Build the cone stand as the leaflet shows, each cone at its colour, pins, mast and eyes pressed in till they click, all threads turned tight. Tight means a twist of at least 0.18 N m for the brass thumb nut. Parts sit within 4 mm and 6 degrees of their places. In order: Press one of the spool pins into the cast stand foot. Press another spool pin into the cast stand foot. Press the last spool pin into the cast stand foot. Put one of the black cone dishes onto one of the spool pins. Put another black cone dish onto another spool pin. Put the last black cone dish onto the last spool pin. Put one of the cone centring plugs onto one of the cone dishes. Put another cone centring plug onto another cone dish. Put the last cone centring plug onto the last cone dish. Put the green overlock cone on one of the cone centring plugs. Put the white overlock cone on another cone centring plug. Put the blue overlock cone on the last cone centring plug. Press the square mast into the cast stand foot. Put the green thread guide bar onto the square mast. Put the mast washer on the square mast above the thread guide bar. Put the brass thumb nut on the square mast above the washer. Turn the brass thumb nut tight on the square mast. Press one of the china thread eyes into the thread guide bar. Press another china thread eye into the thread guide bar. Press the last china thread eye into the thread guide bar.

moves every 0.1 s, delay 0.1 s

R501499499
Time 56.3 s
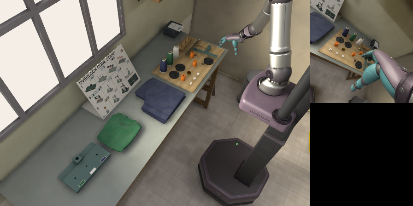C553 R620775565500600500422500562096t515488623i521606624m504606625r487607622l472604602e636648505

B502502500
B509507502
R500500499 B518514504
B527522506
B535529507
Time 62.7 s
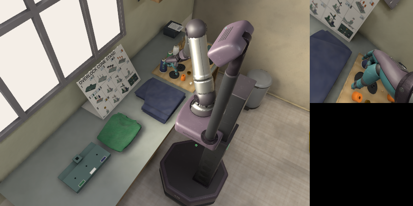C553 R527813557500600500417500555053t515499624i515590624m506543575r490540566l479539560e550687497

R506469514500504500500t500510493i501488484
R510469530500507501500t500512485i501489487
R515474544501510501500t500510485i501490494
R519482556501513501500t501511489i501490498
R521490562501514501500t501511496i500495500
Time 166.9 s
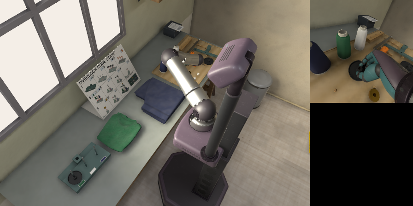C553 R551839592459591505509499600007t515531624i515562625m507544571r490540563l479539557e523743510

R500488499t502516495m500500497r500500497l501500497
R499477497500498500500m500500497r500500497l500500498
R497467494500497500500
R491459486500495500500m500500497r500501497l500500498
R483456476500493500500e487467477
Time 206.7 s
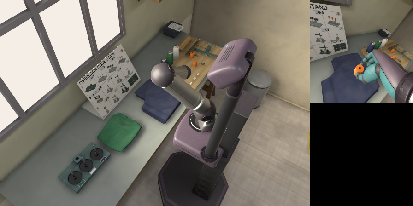C553 R512799513463593497491500600014t515526624i515566625m507545562r490542556l478541551e512696425

R456497447500503501500
R456497447e548492440
R456498447500501500500e555486458
R456498447500499500500e560478483
R455497448500497500500
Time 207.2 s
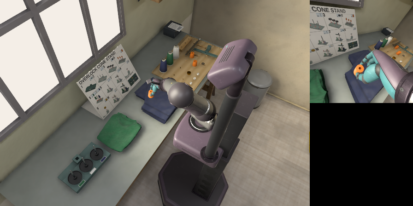C553 R493798490463593498494500600014t515526624i515566625m507545562r490542556l478541551e532692402

R456497448499494500500e548473523
R456497448499492500500e533480525
R456498448499489500500e518488519
R456498448500487500500e507495511
R456497448500484501500e500498506
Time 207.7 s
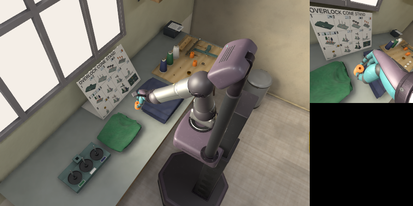C553 R471797465464593492479500598014t515526624i515566625m507545562r490542556l478541551e546684410

R456497449500482501500e495500502
R456497450500480501500e491502501
R456498450500479500500e488503500
R456497450499477500500
R456497450499477500500
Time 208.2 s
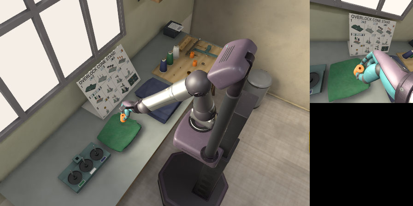C553 R454797445467593483454500589014t515526624i515566625m507545562r490542556l478541551e542684410

R456496450499476500500
R456497450500476501500
R456497449500477501500
R456497449500478501500
R456496449500480500500
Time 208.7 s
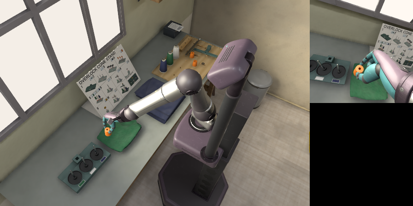C553 R433796420475593472425500566013t515527624i515566625m507545562r490542556l478541551e532686415

R456496449499481500500
R456496449499483500500
R455497449499484501500
R456497449500486501500
R456497449500488501500
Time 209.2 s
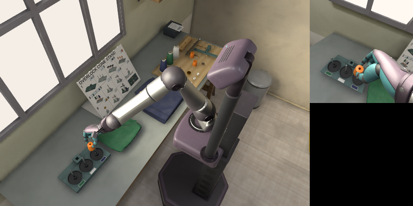C553 R413795398483593467411500545013t515527624i515566625m507545562r490542556l478541551e517693423

R457498449500490501500e462529504
R460501452499492501500
R464504457499494501500
R472508466500496500500
R480511475500497500500
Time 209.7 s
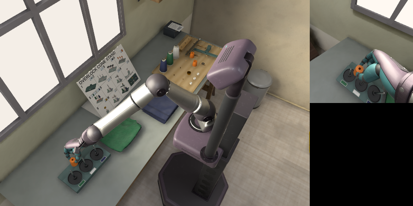C553 R398796380486593465407500536013t515527624i515566625m507545562r490542556l478541551e502705423

R489512485
R495509493499499501500
R499505498
hold
hold
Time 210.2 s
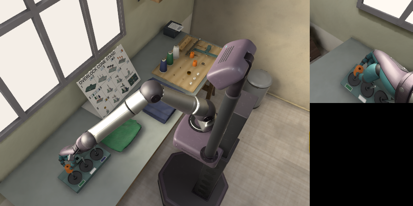C553 R395800376487593465406500535013t515527624i515566625m507545562r490542556l478541551e499710421

hold
hold
hold
R503499501
hold
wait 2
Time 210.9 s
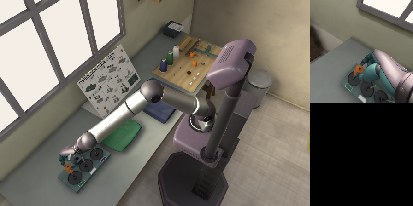C553 R395800376487593465406500535013t515527624i515566625m507545562r490542556l478541551e499710421

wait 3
R502500501
R501502502
R501503502500500501500
R501504501
R502504500t500512497m500501500r499501499
R502504500
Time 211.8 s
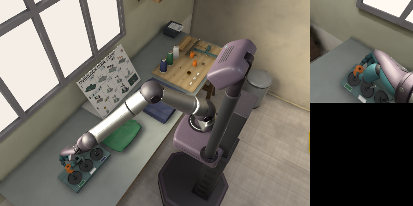C553 R395802376486592465406499535013t515527624i515566625m507545562r490542556l478541551e499710420

R502504501
R501504501
R501504501
R501504500
R501503500
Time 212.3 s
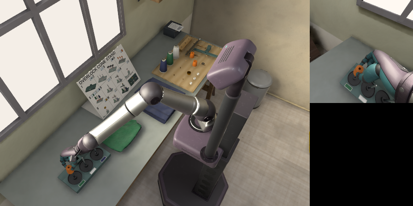C553 R395804376486592465406499535013t514527624i515566625m507545562r489543556l478541551e498711419

hold
hold
hold
R502506501
R502514501
R502526500
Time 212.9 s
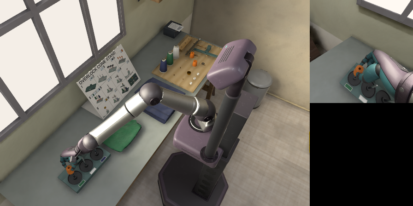C553 R395807377486592465406499535013t514527624i515566625m507545562r489543556l478541551e498712418

R501533500
R501535500
R501533501
R502525500
R502518501
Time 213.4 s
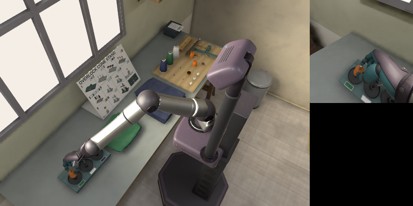C553 R395821377486592465406499535013t514527624i515566625m507545562r489543556l478541551e495719412

R501510500
R501506501
R501503500
hold
hold
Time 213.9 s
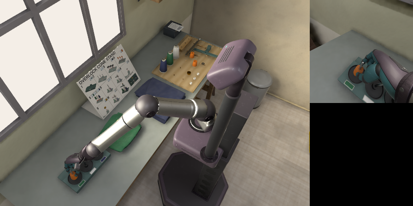C553 R395824376486592464406499535013t515527624i515566625m507545562r489543556l478541551e494721410

Rt501509498i502492498
Rt500503499i500497499
R501500501t500499500i500501500
R501498501t500497500i500503500
R502491501t500495500i500505500
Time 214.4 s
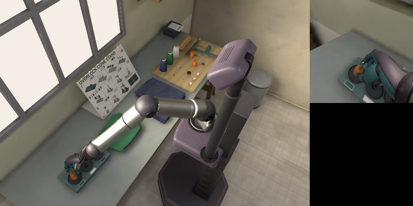C553 R395824377486592465406499535016t515525624i515567625m507545562r489543556l478541551e494721410

R502482501t500491500i500509500m500499505r500499504l500499502
R505470504500501500500t500494500i500507500m500498507l501498505
R510463510500502500500m500498507r500498507l501499504e512474516
R519460521500504500500m499500506r500500504e520466517
R528462532500505500500m499500505r500501503l500500502
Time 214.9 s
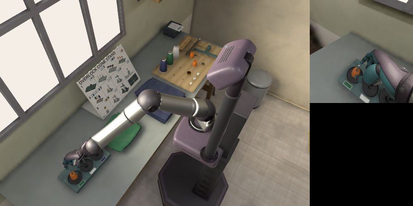C553 R398813379485592465407499537027t515518624i515576625m507543571r490541562l478540556e498712415

R536469543500505500500r500500502
R541477548500505500500r500500502l500500502
R544486551500506500500
R546492552500507499500r500500501l501500502
R546497553500507499500r500499501
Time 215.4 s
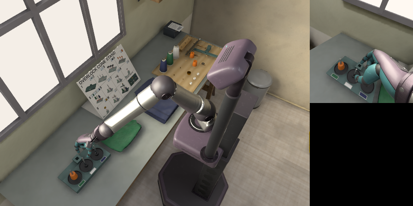C553 R414803400482592466411499545027t515518624i515576625m506543574r490541565l478540558e514697417

R546499554501507499500
R546501554501508500500r500499501l500499501
R546502553500508500500
R546502553500509500500e521494483
R546502554500509500500e517495488
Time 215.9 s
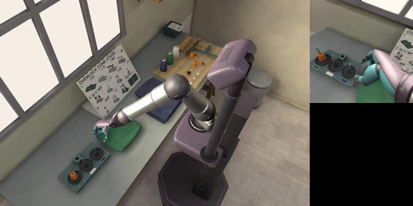C553 R435804425478592469417499556027t515518624i515576625m506543574r490540566l478539560e525691411

R546502554500509500500e514496491
R546502554500509500500e510496498
R545503554500510500500e507496502
R545503553500510499500e505496505
R545503553500510499500e502496508
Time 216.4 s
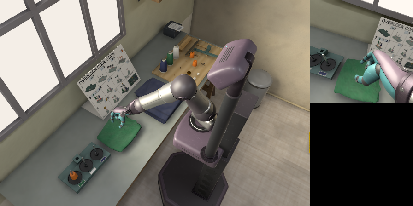C553 R452805446474592472425499566027t515518624i515576625m506543574r490540566l478539560e530689410

R546502553500510500500e499496512
R546503554500510500500e496497514
R546503554501510500500e493498517
R545503554500511500500e491499519
R546502553500511500500e489499522
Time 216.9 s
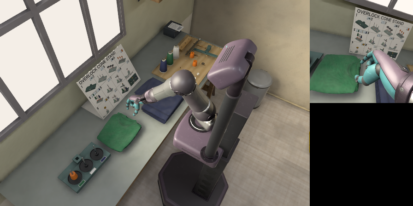C553 R473806471470592477437499578027t515518624i515576625m506543574r490540566l478539560e528688416

R546502553500511500500e486501525
R546502553500510499500e483503528
R545503553500510499500
R546503554500511500500
R546503553500511500500e479510538
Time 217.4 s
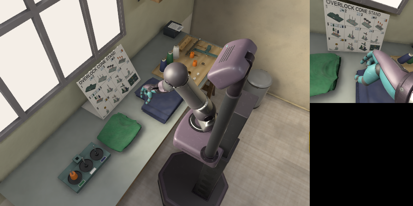C553 R492807494467593482450499587027t515518624i515576625m506543574r490540566l478539560e521689429

R546502554500511500500e479512541
R545502553500510500500e480514544
R545502554500510500500e483515548
R546503553500510500500e487516550
R546503553500511500500e491517551
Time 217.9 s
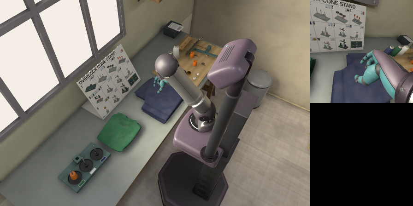C553 R509808515465592486462500593027t515518624i515576625m506543574r490540566l478539560e513695449

R546503553500511500500e494518551
R545502553501510500500e498519551
R545502553501510499500e502519550
R545502552500510499500e505520548
R546503552500510500500e509521548
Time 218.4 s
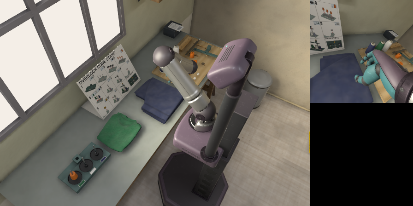C553 R528810539463593492477500597027t515518624i515576625m506543574r490540566l478539560e512703471

R546503552500509500500e512522547
R545502553501509500500e515522546
R545502553501509500500e517522543
R544502552501509500500e519523541
R545503552500508500500e522524540
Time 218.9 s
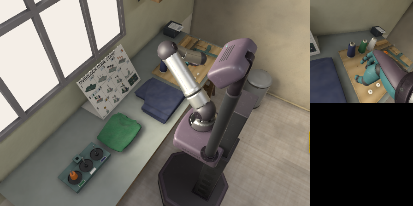C553 R547811562462593497490500600027t515518624i515576625m506543574r490540566l478539560e519713490

R545502552500508500500e524524538
R545502552500507500500e526525537
R545503552501507500500e528527535
R544506551501507500500
R542512550501507500500
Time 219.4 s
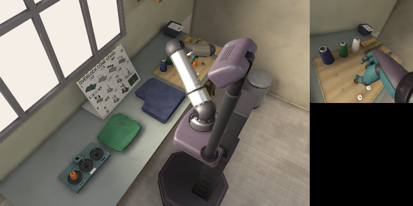C553 R568813587462593500502500600027t515518624i515576625m506543574r490540566l478539560e531724507

R539517546501506500500
R531523537501505499500
R523527526501504499500
R512525514
R506520506501502500500
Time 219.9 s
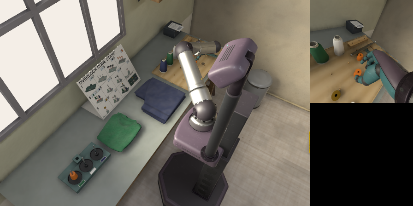C553 R579823601463593503507500600027t515518624i515576625m506543574r490540566l478539560e542737517

R502511501
hold
R500500499
hold
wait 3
R499499498
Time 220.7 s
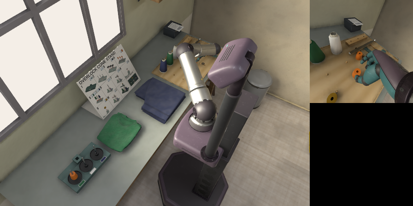C553 R579826601463593503508500600027t515518624i515576625m506543574r490540566l478539560e543739518

hold
R499499498
hold
R500499498
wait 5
R500504499
R500510498
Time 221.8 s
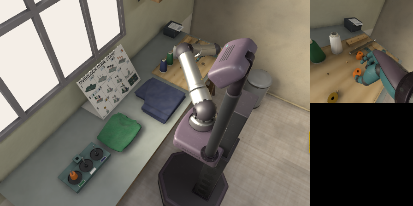C553 R579826601463593503508500600027t515518624i515576625m506543574r490540566l478539560e543739517

R500518498
R500520498
R500518499500500500500
R500514499
hold
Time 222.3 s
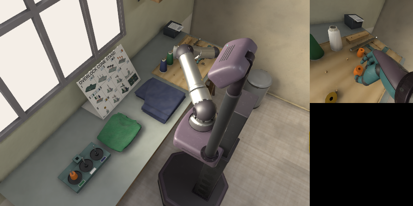C553 R579834601463593503508500600027t515518624i515576625m506543574r490540566l478539560e544743519

hold
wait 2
Rt500505500i500495500
hold
hold
Rt500504500i500496500
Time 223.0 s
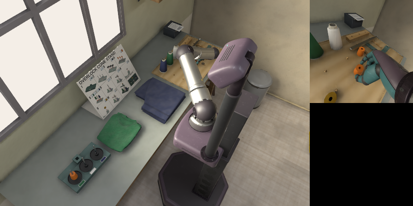C553 R579835601463593503508500600020t515522624i515572625m506543574r490540566l478539560e544743519

Ri499496500
Rt500503500i499496500
Rt500504500i500495500
Rt500504500i500495500
Rt500499500i500499500
Rt501504499i501495499r500500499l501500499
Rt501508498i502491498m500500497r500500497l501500497
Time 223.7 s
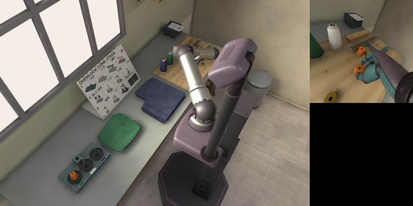C553 R579834601463593503508500600015t515525624i515567626m506543574r490540566l479539560e544743519

Rt501512497i502489497
R501496499i501489497m500500497r500500497l501500497
R501489499t501512497i501489497m500500497r500500497l501501497e496497498
R499477497m500500497
R496466494500499500500m500500497r500500497l500500498
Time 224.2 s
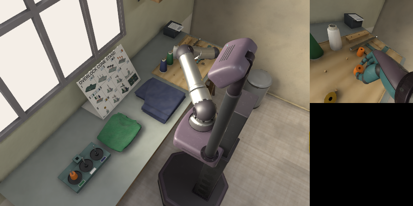C553 R579832600463593503508500600013t515527624i516566625m506543569r490540561l479540555e543742519

R489459487500497500500m500500497r500501497l500500498
R482457477500496500500
R473459466500495500500i501489497m500500497r500501498l500501498
R466465458500495500500
R461473452499494500500e467465466
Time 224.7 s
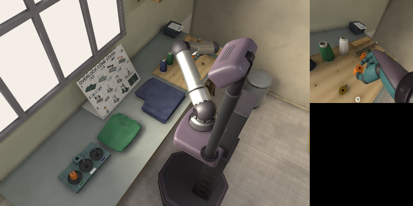C553 R571815591463593502503499600013t515527624i515566625m506543564r490541558l479540552e534727510

R459480449499494500500m500501498r500501499l500501499e467468464
R458485448499494500500e469471462
R457489447500494500500e472471460
R457492447500494501500m500501500r500501499l500501499e475473459
R457494447500494501500e477474457
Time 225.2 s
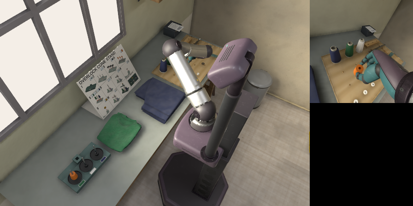C553 R553808569463593499495499600014t515527624i515566625m506545563r490542557l478541551e521714493

R457495447499494500500e479475455
R457495447499494500500e482476453
R457495447499495500500e485476450
R457496447500495500500e488477448
R457496447500494500500e492478446
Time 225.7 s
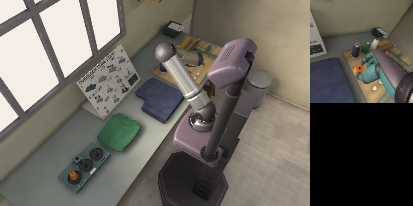C553 R532806544463593495487500599014t515527624i515566625m506545563r490542556l478542551e513703472

R457496447500494500500e496478445
R457495447499494501500e501479444
R458495448499494500500e506479444
R458495448499493500500e511481444
R458495448500492500500e516482445
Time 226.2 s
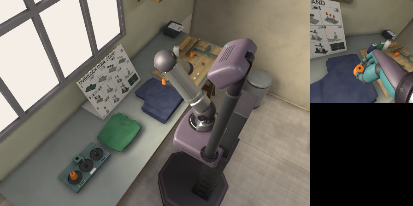C553 R513804521464593492477500597014t515527624i515566625m506545563r490542556l478542551e514694448

R458495448500492501500e521483448
R457496448500491501500e524485452
R458496448499490500500e527486456
R458496448499489500500e528488460
R458495448499489500500e528490465
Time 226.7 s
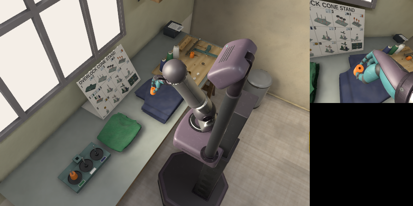C553 R496803501465593487465500594014t515527624i515566625m506545563r490542556l478542551e524688427

R458495448500488501500
R457495448500488501500
R457495449500487501500e522495479
R457495449500486500500e518496483
R457495449500486500500e514498487
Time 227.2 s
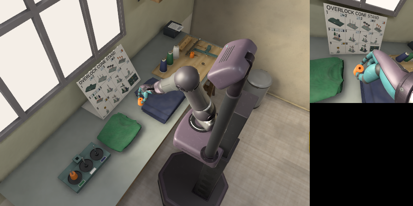C553 R478801478468593481449500586014t515527624i515566625m506545563r490542556l478542551e534686416

R457495449499486500500e511498491
R457495449499486500500e507499494
R458495449499486500500e504499497
R458494449500486501500e501500499
R458495449500486501500e497500502
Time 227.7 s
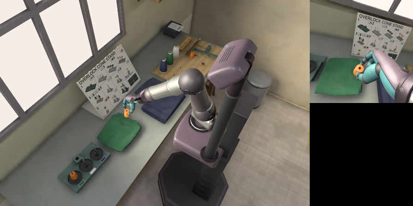C553 R459799456473593474432501574014t515527624i515566625m506545563r490542556l478542551e537685413

R457495449500486501500e494501505
R458495449500487500500e490501510
R458495450500488500500
R461495452500489500500
R463495456499491501500
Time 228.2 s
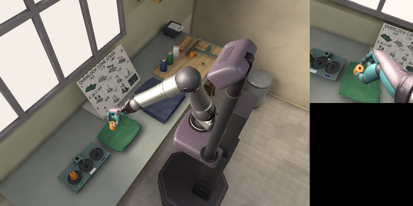C553 R440798433479593470419500559014t515527624i515566625m506545563r490542556l478542551e533685419

R465494458499492501500
R464493456499492501500
R461493452500492500500
R459494449500492500500
R458496447500492500500
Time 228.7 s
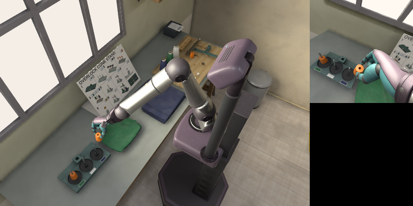C553 R424796414482593468413500549014t515527624i515566625m506545563r490542556l478542551e522688432

R461498450499493501500
R465501455499494501500
R472506464499496501500
R479510474500497500500
R488511484
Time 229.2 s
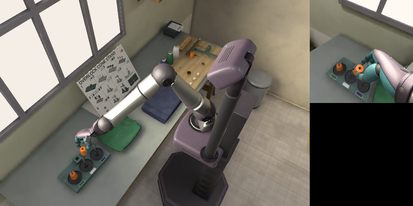C553 R409797396485593466409501542014t515527624i515566625m506545563r490542556l478542551e509697431

R494509492
R499505497
hold
hold
R502500500
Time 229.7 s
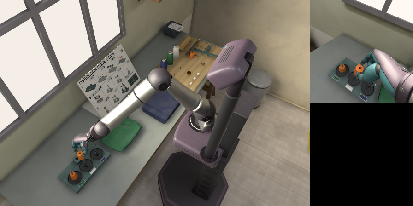C553 R407800394485593466409501542014t515527624i515566625m506545563r490542556l478542551e507700429

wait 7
R502499502
hold
hold
hold
hold
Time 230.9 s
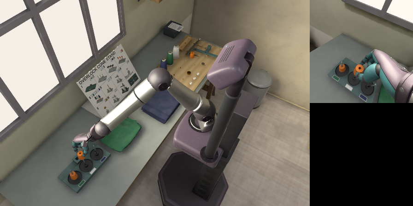C553 R407800394485593466409501542014t515527624i515566625m506545563r490542556l478542551e507699429

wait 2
R502500500
R502502500500500501500
R502504500
R502505500
R501504500
R501504501
R501504501
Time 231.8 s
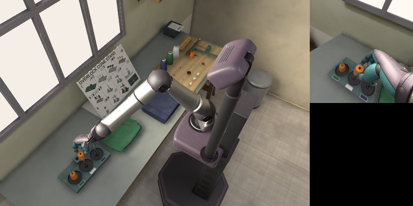C553 R408802394484593466409500542014t515527624i515566625m506545563r490542556l478542551e507700427

R502504500e497503500
R502504500
R501504500
R501504500
hold
